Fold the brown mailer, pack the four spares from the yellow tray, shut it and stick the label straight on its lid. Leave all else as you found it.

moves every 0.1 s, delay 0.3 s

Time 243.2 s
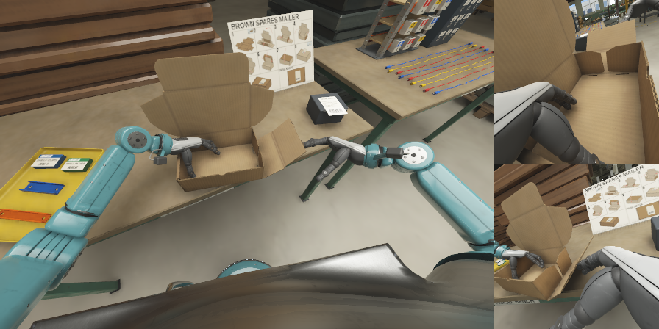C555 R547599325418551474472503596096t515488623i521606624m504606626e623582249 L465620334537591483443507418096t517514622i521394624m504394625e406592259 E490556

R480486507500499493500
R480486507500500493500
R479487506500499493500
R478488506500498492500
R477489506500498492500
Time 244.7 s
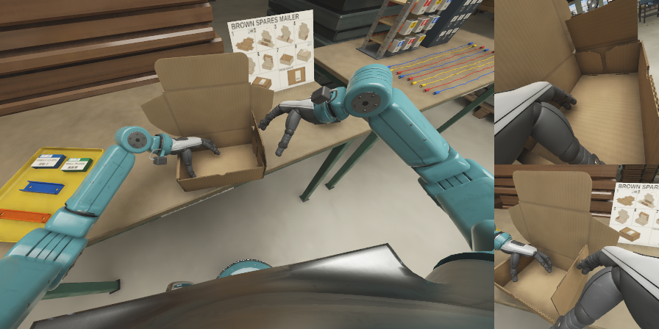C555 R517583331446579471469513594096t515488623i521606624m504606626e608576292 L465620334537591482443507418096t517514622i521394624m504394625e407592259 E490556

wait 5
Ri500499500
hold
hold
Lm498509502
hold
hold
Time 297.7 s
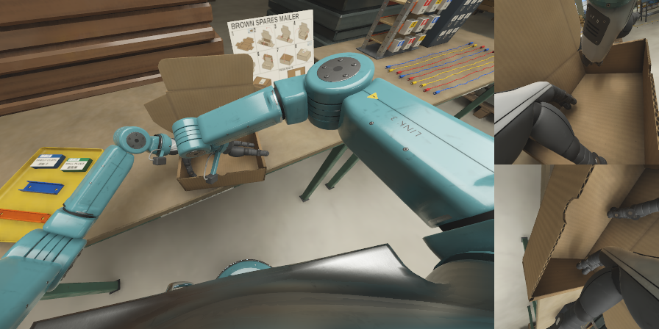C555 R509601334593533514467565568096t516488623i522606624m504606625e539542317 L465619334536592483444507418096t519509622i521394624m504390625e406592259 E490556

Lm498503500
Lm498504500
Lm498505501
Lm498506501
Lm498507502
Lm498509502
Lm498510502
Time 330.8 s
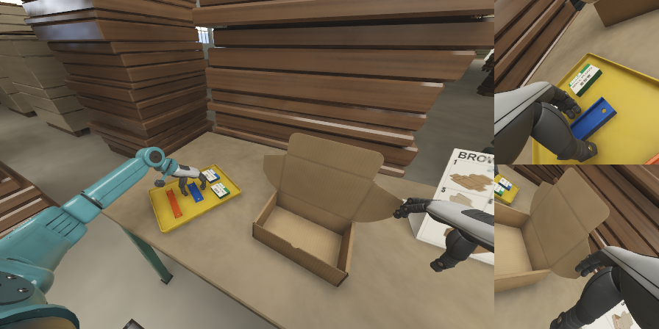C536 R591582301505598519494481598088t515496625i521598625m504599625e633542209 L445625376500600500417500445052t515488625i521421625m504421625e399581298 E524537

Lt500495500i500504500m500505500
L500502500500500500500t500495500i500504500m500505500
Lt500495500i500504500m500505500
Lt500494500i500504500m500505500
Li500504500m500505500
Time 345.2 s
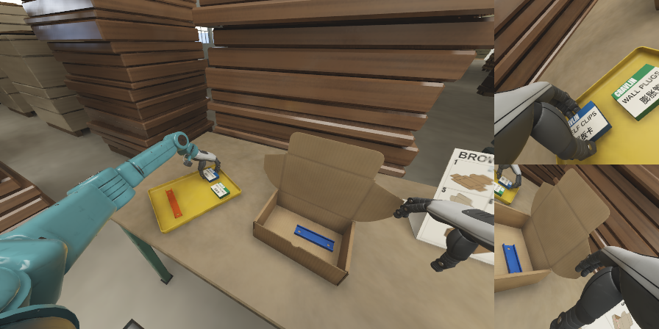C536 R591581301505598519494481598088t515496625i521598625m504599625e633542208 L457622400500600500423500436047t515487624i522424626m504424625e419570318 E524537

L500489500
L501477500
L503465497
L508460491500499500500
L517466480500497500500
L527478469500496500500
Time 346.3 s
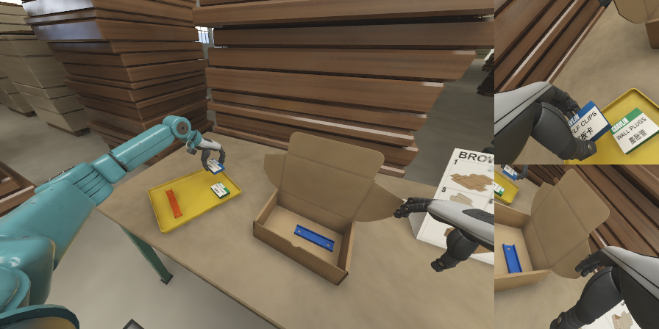C536 R591581301505598519494481598088t515496625i521598625m504599625e633542208 L470602386500600501428500431047t515487625i522425626m504424625e408565314 E524537

L535495460499495500500e507502503
L536495461499495500500
L537495463500495499500
L539496466500495499500
L541496469499495500500
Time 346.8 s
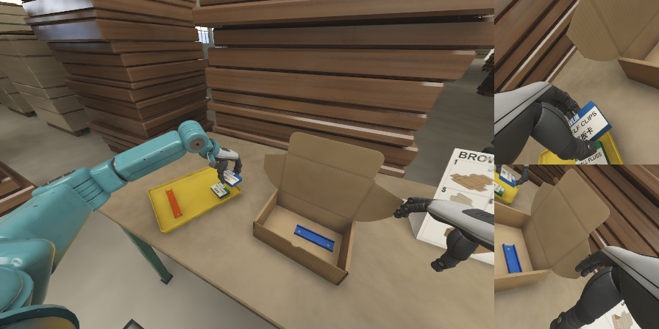C536 R591581301505598519494481598088t515496625i521598625m504599625e633542208 L489600365499600500434500425047t515487625i522425626m504424625e411567315 E524537

L544497472499495500500
L546498475500496500500
L547498477500496500500
L547501479500496500500e549503507
L542511482500497500500
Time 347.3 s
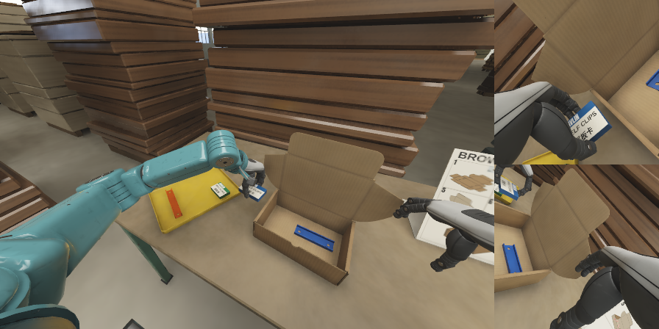C536 R591582301505598519495481598088t515496625i521598625m504599625e633542208 L511598349500600500442500419047t515487625i522425626m504424625e430573321 E524537

L534523487500498500500
L520537494
L507546499
L500545500
L499537500
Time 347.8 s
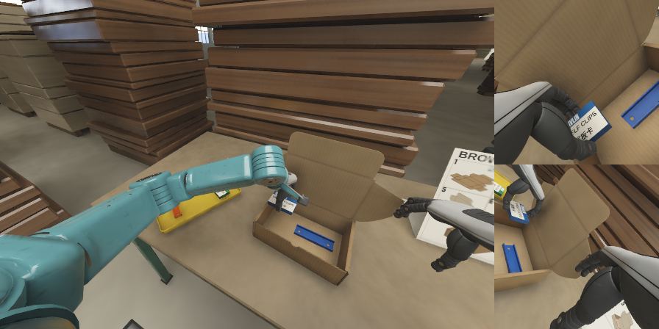C536 R591581300505598519494481598088t515496625i521598625m504599625e633542208 L533604340500600500447499415047t515487625i522425626m504424625e449577321 E524537

L500526500
L500517500t500491499i499506499m500502500e498504497
L500508500500499500500t500497500i500502500m500501500
Lt500501500i500499500m500499500
Lt500501500i500499500m500499500
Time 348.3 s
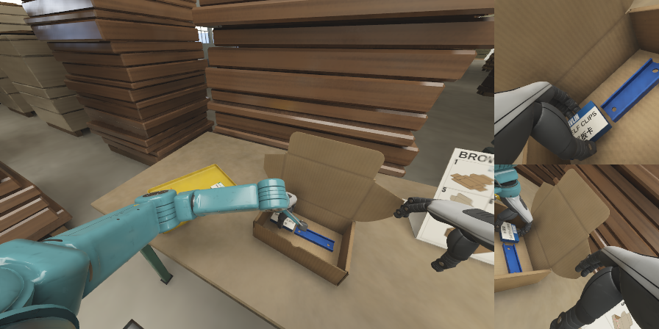C536 R591581300505598519494481598088t515496625i521598625m504599625e633542208 L533623340500600500446500416047t515487625i522425626m504424625e447585317 E524537

L500500500t500502500i500498500m500498500
Lt500502500i500498500m500497500
Lt500504500i500494500m500494500
Lt500503500i500494500
Lt500501500m500496500
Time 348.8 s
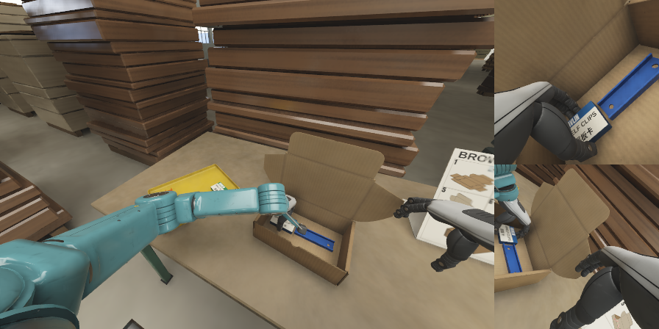C536 R591581301505598519495481598088t515496625i521598625m504599625e633542208 L533625340500600500447500415052t515489625i521422626m504422625e447585317 E524537

Lt500499500m500497500
hold
hold
L499489499m501498500
L499477499
L498464498m501500500
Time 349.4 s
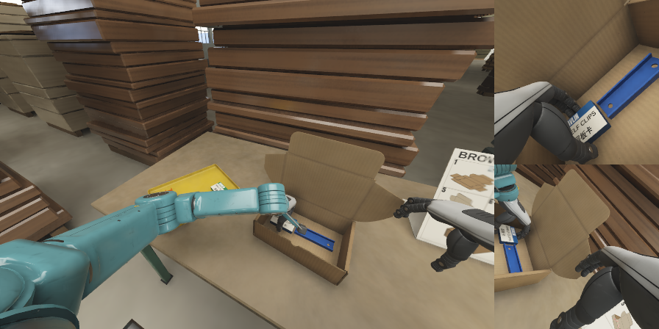C536 R591581301505598519494481598088t515496625i521598625m504599625e633542208 L533625340500600500447500415060t515491625i521416626m504416625e447585317 E524537

L497455497m500501500
L492451499500501500500e499477512
L485454503500502500500
L471469512500503500500
L458487519500504500500
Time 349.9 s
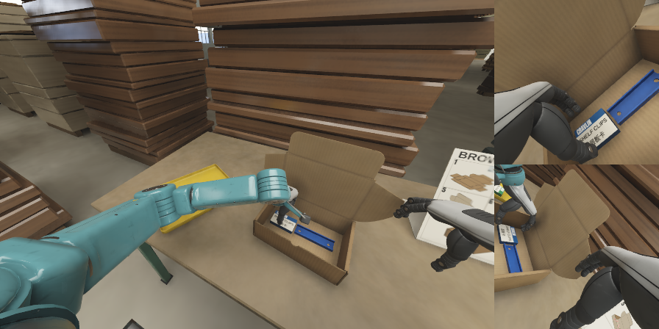C536 R591581301505598519494481598088t515496625i521598625m504599625e633542208 L532608339500600500447500415060t515490625i521416626m505415625e447577321 E524537

L452498523500505500500
L452501524500506500500t500503500i500496500m500497500
L453503526500506501500t500506500i500494500m500494500
L454505528499506501500
L456507531499507500500
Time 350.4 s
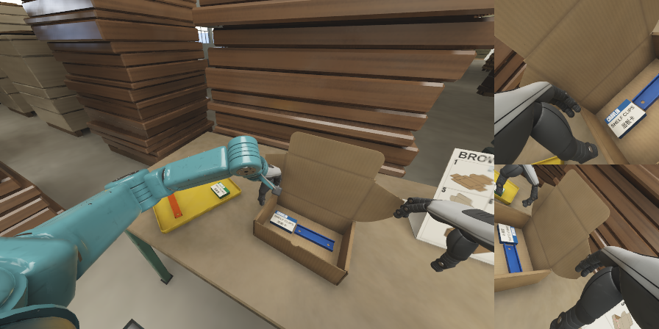C536 R591581301505598519494481598088t515496625i521598625m504599625e633542208 L513597347501600500441501419060t515491625i521416626m505416625e426572320 E524537

L457509532500508500500
L459510533500507500500e473488489
L460512534500507500500
L462516534501507500500
L466521530501507500500
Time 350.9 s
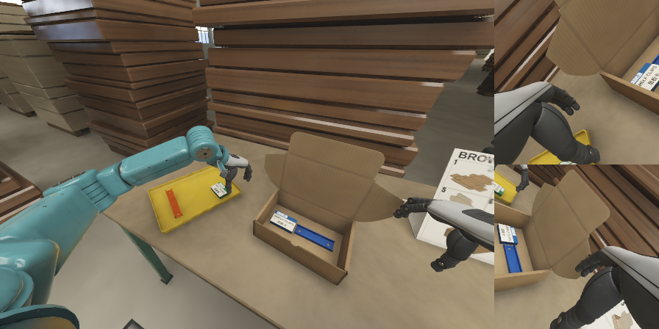C536 R591581301505598519494481598088t515496625i521598625m504599625e633542208 L489601362500600500431500428071t515496625i521411626m504410625e407567313 E524537

L477526520500505500500
L489527510
L497519503
hold
hold
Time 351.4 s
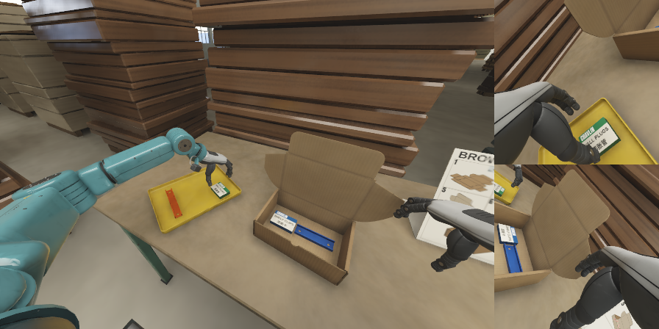C536 R591581300505598519494481598088t515496625i521598625m504599625e633542208 L473611376501600499424500436071t515496625i521411626m504410625e404567310 E524537

hold
hold
L500513500
L500526500
L500527499
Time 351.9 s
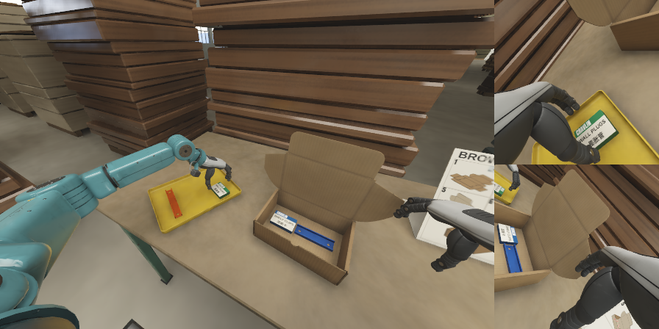C536 R591581301505598519494481598088t515496625i521598625m504599625e633542208 L472614377500600500424500436071t515496625i521411626m504410625e404568310 E524537

L500519500
L500509500
hold
hold
L500501500t500498500i500501500m500503501
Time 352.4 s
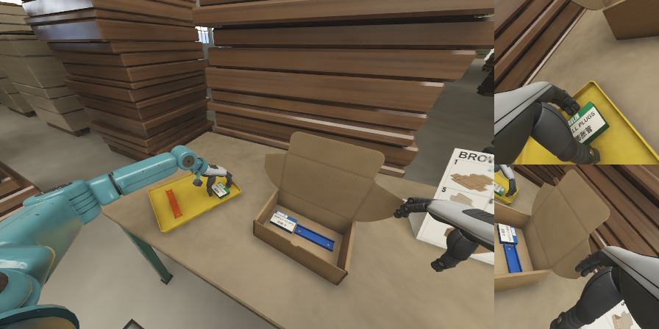C536 R591581301505598519494481598088t515496625i521598625m504599625e633542208 L472625377500600500423500436071t515496625i521411626m504410625e405572309 E524537

Lt500496500i500504500m500505500
hold
Lt500496500i500504500m500505500
Lt500496500i500504500m500505500
Lm500505500
Lt500496500i500504500m500505500
Lt500496500i500504500m500505500
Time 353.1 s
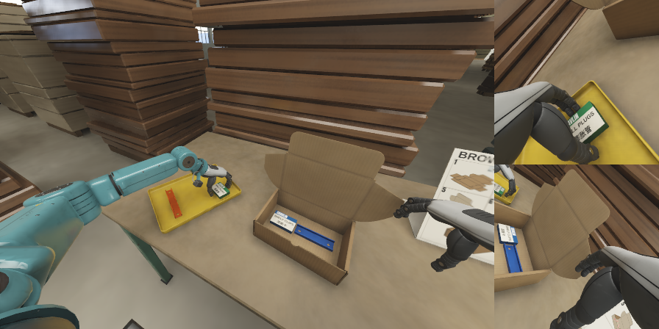C536 R591581301505598519494481598088t515496625i521598625m504599625e633542208 L472625377500600500424500436063t515492625i521414626m504414625e405572309 E524537

Lt500496500i500505500m500505500
Lt500496500i500505500m500505500
Lt500496500i500505500m500505500
Lt500496500i500505500m500505500
Lt500501500i500505500m499500500
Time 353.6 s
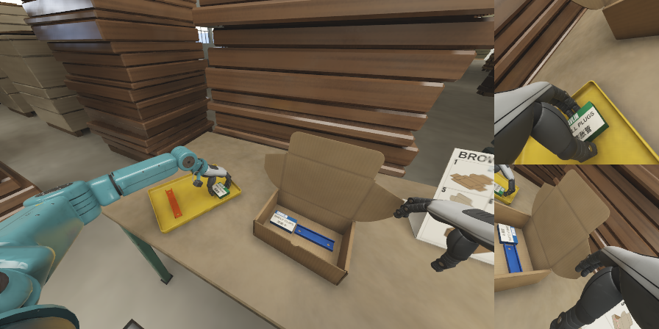C536 R591581301505598519494481598088t515496625i521598625m504599625e633542208 L472625377500600500424500436052t515488625i521419626m505422625e405572309 E524537

Li500506500
Li500506500m500499500
Li500506500
Lt500496500i500502500m500501500
Lt501491499i500504499m500503499
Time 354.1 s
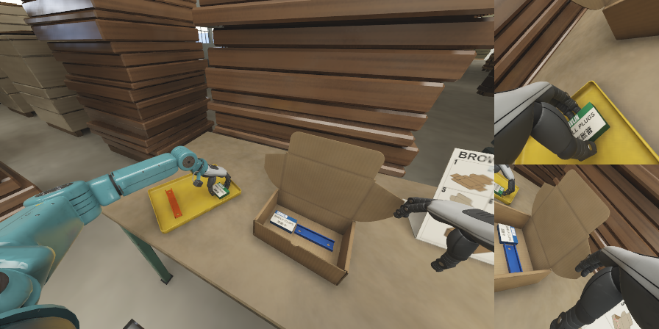C536 R591581301505598519494481598088t515496625i521598625m504599625e633542208 L472624377501600500424500436049t515488625i521424626m504424625e405572309 E524537

Lt501486498i499506498m500504499
Lt501488498
L500500500t501489499i499509499m500504500
L500494500i500509499
L500489500m500505499
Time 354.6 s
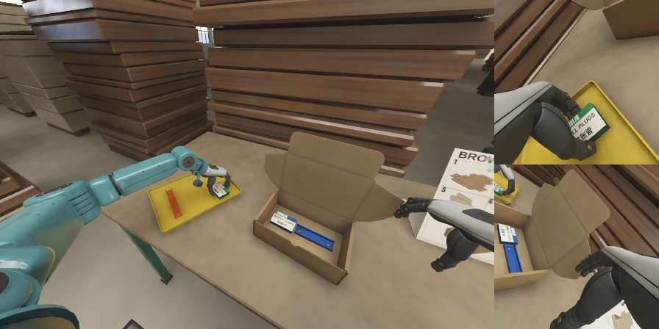C536 R591581301505598519494481598088t515496625i521598625m504599625e633542208 L472625377501600500424500436046t515485624i521425625m504425625e405572309 E524537

L500490500m500504499
hold
hold
hold
L500489501
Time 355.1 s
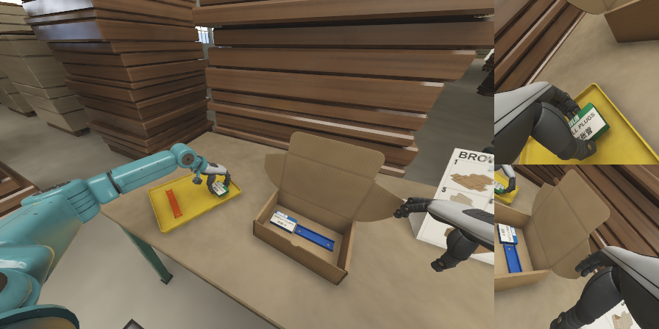C536 R591581301505598519494481598088t515496625i521598625m504599625e633542208 L472622377500600500424500436045t515486624i521426626m504426625e404571310 E524537

L501476500
L504464497
L510459491500498500500
L522464482500495500500
L533475473500493500500
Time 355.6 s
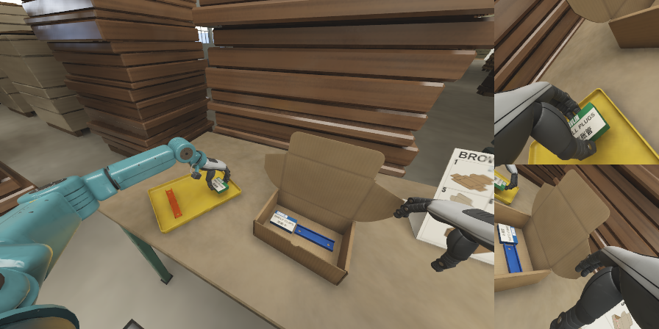C536 R591581301505598519494481598088t515496625i521598625m504599625e633542208 L473613376500600500424500436045t515486624i521426626m504426625e404568310 E524537

L540485468500492500500e514501509
L542489467500491500500e519504511
L542492467499492500500
L544494468499493500500
L546495471500493500500
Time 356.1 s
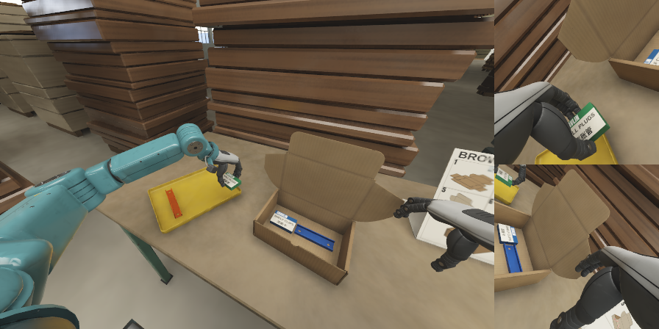C536 R591581301505598519494481598088t515496625i521598625m504599625e633542208 L490600363500600500432500426045t515486624i521426626m504426625e409567314 E524537

L547496473500494500500
L548497476500495500500
L549499477500496500500
L549502478500496500500e551503505
L546507480500497500500
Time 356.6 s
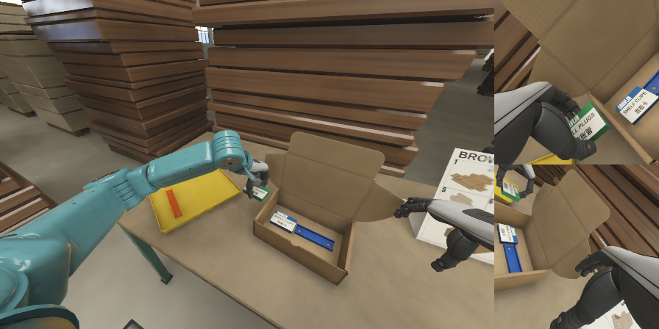C536 R591581300505598519494481598088t515496625i521598625m504599625e633542208 L514597348500600500442500419045t515486624i521426626m504426625e431572322 E524537

L531525488500498499500
L514542496
L503546500t500488499
L500539501500500500500
L499529500
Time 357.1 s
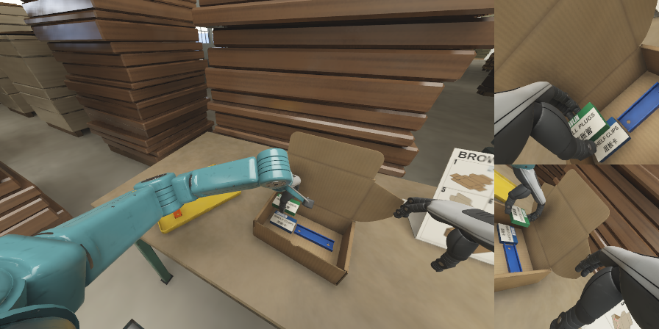C536 R591581301505598519494481598088t515496625i521598625m504599625e633542208 L534607340500600500446500416045t515486624i521426626m504426625e449578321 E524537

L499519500t500491499i500506499m500503499
L500509500t500497500i500502500m500501500
Lt500501500i500499500m500499500
L500500500t500501500i500498500
Lt500502500i500498500m500498500
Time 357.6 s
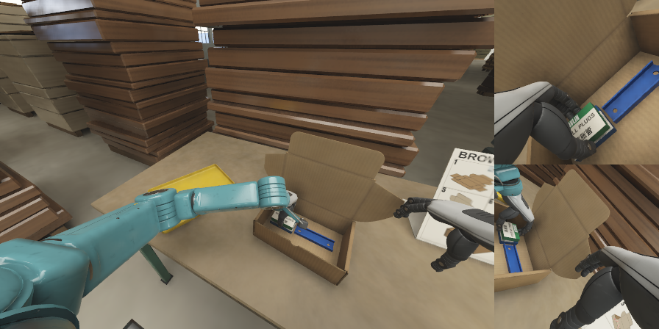C536 R591581301505598519494481598088t515496625i521598625m504599625e633542208 L534621341500600500446500416046t515486624i522426626m504426625e448584317 E524537

Lt500502500i500498500m500497500
Lt500505500i500494500m500493500
Lt500503500i500493500
Lt501500500i500495500
hold
Lt500498500
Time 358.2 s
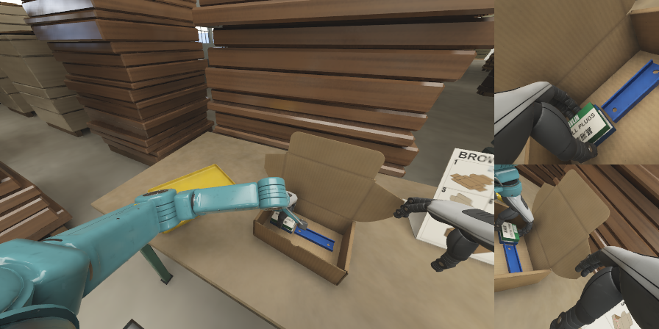C536 R591581301505598519494481598088t515496625i521598625m504599625e633542208 L534621341500600500446500416057t515491625i522419626m504419625e447584317 E524537

Lm500499500
Lt500499500m500498500
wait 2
L500490500m501500500e500493504
L499478499t500492500i499504500m500503500e501488507
L498464497t501482498i499511499m500506499e503485509
L496456497t502472495i499518497m500510498e503482510
L487456502500501500500t502476494i500517497m500511498
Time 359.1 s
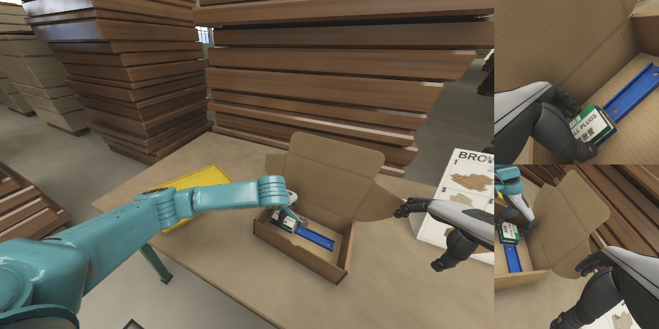C536 R591581301505598519494481598088t515496625i521598625m504599625e633542208 L533617340500600500446500416056t515488625i521418626m504417625e447581319 E524537

L476463508500503500500t499511502i500494501m500499501
L464479515500505500500t498520504
L456493520500507500500
L452501522499507501500
L451502522500507501500m500499500
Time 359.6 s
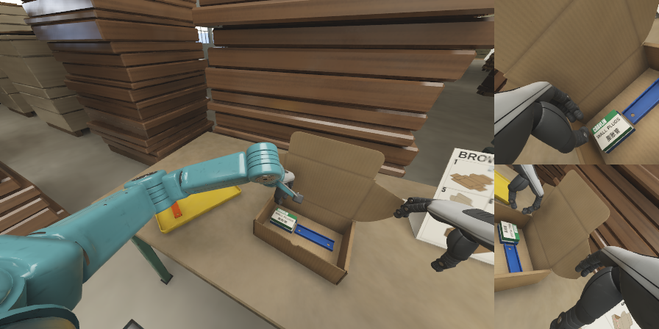C536 R591581301505598519494481598088t515496625i521598625m504599625e633542208 L524597343501600500442501418037t515477624i521426625m504424625e440573323 E524537

L451503519500507500500
L450503517500506500500e450486483
L449504513500505500500
L448505510500505500500
L448506507499505500500
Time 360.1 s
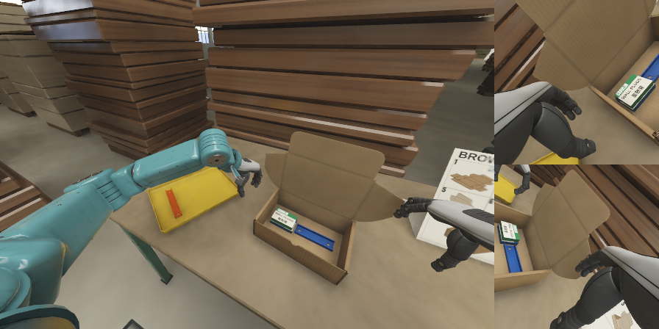C536 R591581301505598519494481598088t515496625i521598625m504599625e633542208 L497598353500600500432500426049t515485625i521422626m504421625e413568316 E524537

L448506506499505500500
L448506506500505500500
L448505506500505500500
L448505506500505500500
L448506506500505500500
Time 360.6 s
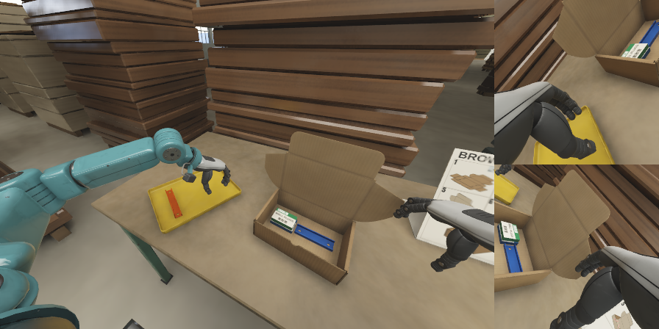C536 R591581301505598519494481598088t515496625i521598625m504599625e633542208 L470601357500600500426500433049t515485625i521422626m504421625e391558302 E524537

L448506506500505501500
L448507506500505501500
L450511505500505500500
L454516505500505500500
L469523503
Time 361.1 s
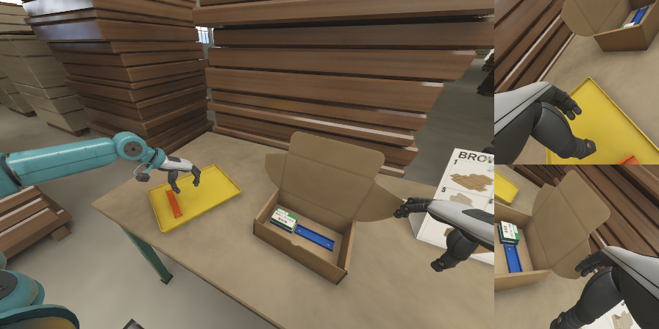C536 R591581301505598519494481598088t515496625i521598625m504599625e633542208 L442604360500600500420500440049t515485625i521422626m504421625e381544289 E524537

L486526501
L496518500
hold
hold
hold
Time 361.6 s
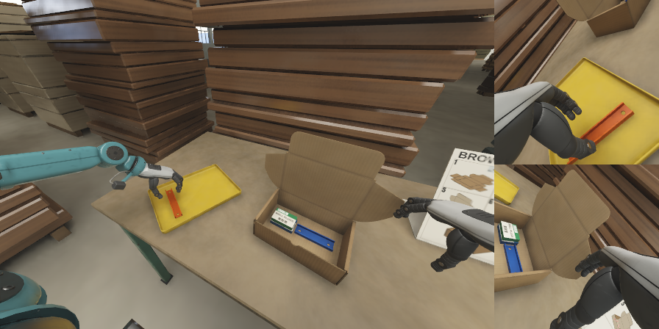C536 R591581301505598519495481598088t515496625i521598625m504599625e633542208 L428614361500600500417500444049t515485625i521422626m504421625e380543288 E524537

hold
L501514500
L500526500
L500527500
L500518500
L501510499
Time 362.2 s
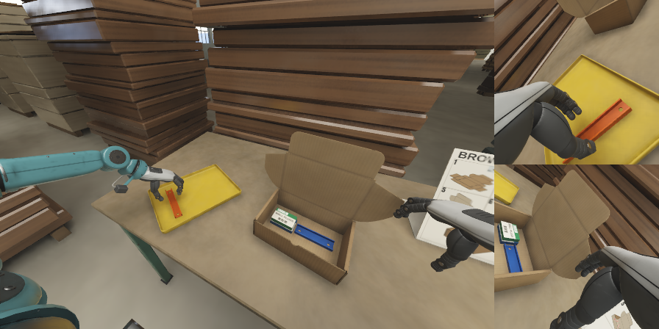C536 R591581301505598519494481598088t515496625i521598625m504599625e633542208 L428620361500600500417500444049t515485625i521422626m504421625e380545289 E524537

L500503500
hold
Lt501496500i500503500m500503500
Lt500494500i500506500m500505500
Lm500505500
Lt500494500i500506500m500505500
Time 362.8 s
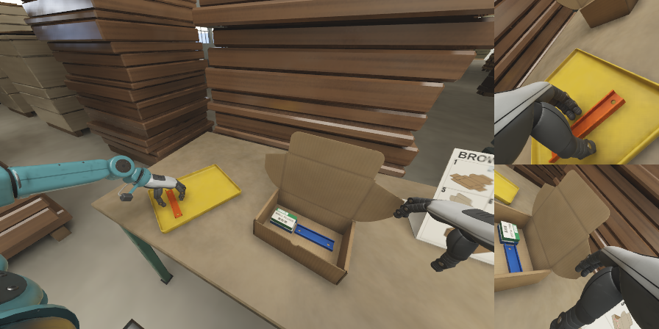C536 R591581301505598519494481598088t515496625i521598625m504599625e633542208 L428625361500600500417500444048t515485625i521422626m504422625e381547290 E524537

Lt500494500i500506500m500505500
Lt500494500i500507500m500505500
L500502500t500493499i500507499m500505500
Lt500492499i500507500m500505500
Lt500492499i500506500m500505500
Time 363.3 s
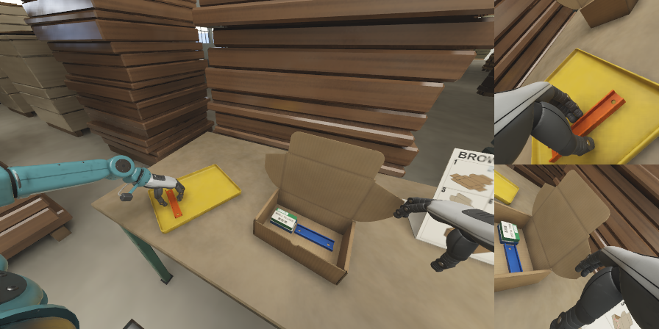C536 R591581301505598519494481598088t515496625i521598625m504599625e633542208 L428625361500600500417500444034t515480625i521431626m504430625e381547290 E524537

Li500505500m500505500
Lt500501500i500501500m500505500
Lt500498500i500503500m500501500
Lt501494499i500505499m500501499
Lt501489498i500507498m500501499
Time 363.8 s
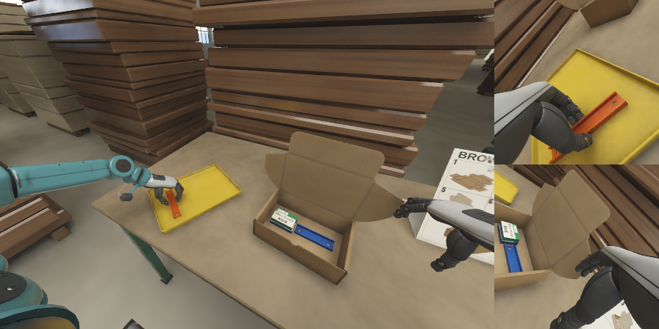C536 R591581301505598519494481598088t515496625i521598625m504599625e633542208 L428625361500600500417500444023t515475625i521437626m504436626e381547290 E524537

L499501499t501486497i500509497m500503499
L499495499t501487497m500503499
L500490500t501487497i500509497m500504499
L500490501
L500495500
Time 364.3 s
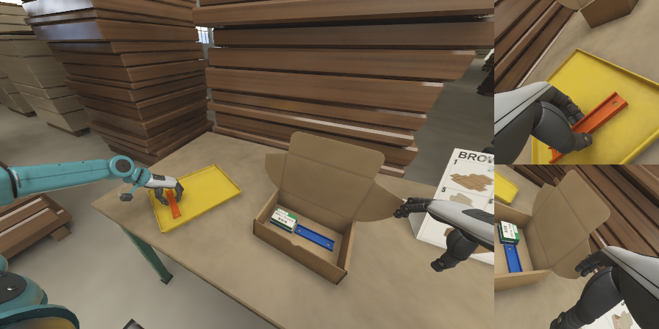C536 R591581301505598519494481598088t515496625i521598625m504599625e633542208 L428624360500600500417500444022t515474625i521438626m504436626e381547289 E524537

hold
hold
L500489500
L501477500
L505465500
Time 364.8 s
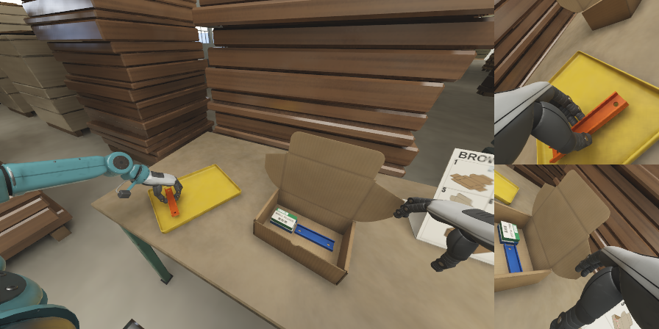C536 R591581301505598519494481598088t515496625i521598625m504599625e633542208 L428621361500600500417500444022t514474625i522438626m504437626e380546289 E524537

L513460499500499500500
L528467497500497500500
L542479495499495500500
L551489495499495500500
L553493495500494499500
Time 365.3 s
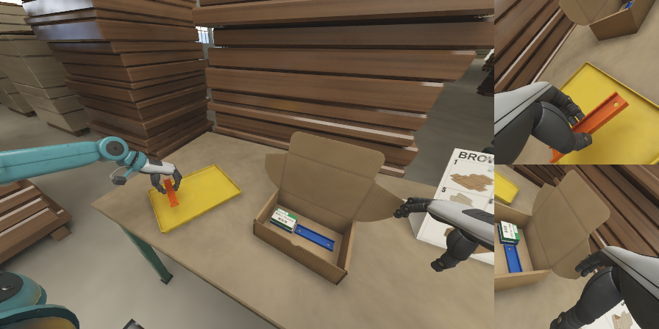C536 R591581301505598519494481598088t515496625i521598625m504599625e633542208 L434605360500600500418500442022t514474625i522438626m504437626e380541287 E524537

L553495495501494499500e515524521
L553495495500494499500
L554495495500494500500
L553496494500494500500t503487497m500504498
L553495494500494500500
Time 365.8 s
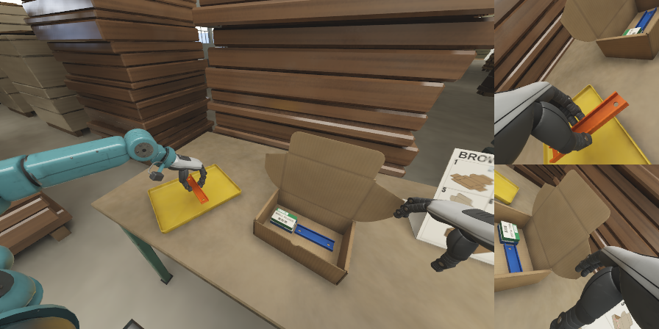C536 R591581301505598519495481598088t515496625i521598625m504599625e633542208 L461601358500600500425500434022t514474625i522438626m504437626e387553298 E524537

L553495494500494499500
L552496492500494499500
L551496488500495500500
L550497483500495500500
L548497478501495500500
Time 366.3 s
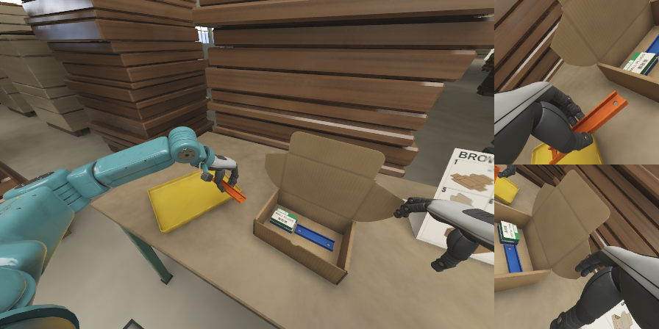C536 R591581300505598519495481598088t515496625i521598625m504599625e633542208 L490599355500600500433500426021t516474625i522438626m504437625e406567313 E524537

L545498472501496500500
L542499468500497500500
L541499466500497500500e545505507
L541499465500496500500e547504505
L540499465500496500500t500487497i499509497e549504501
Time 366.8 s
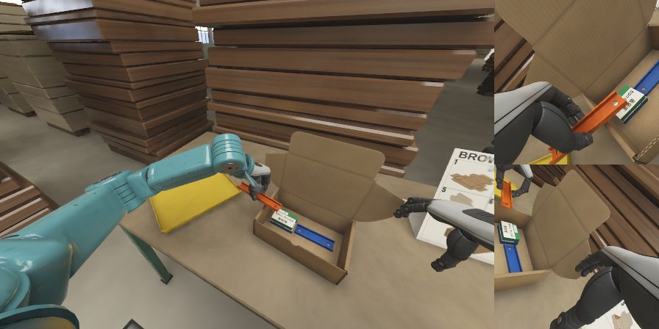C536 R591581301505598519495481598088t515496625i521598625m504599625e633542208 L515597343500600500439500421021t516474625i522438626m504437625e431574321 E524537

L539502466499497500500e548505497
L536510470500497500500e542507493
L530522476500498500500e532512490
L518537487e513518489
L507546497e497521489
